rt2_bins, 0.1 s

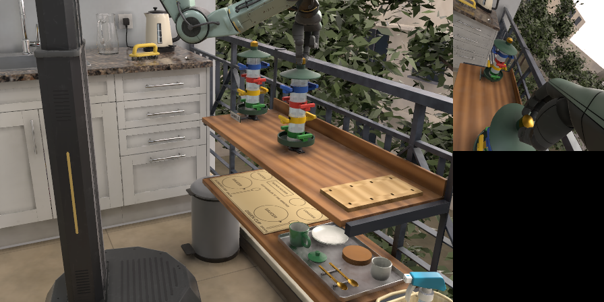R 614 -79 310, 0 0 -100, 48 88 0, 22, tips 20 35 148, 30 76 149, 8 77 149, -14 49 77. Base. Camera 78 -1511 570, 19 91 -36, 98 -20 1

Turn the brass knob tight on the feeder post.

0 128 128 127 128 128 107 241 128 128 128 128 128 128 128 128 128 128 128 127 128 128 128
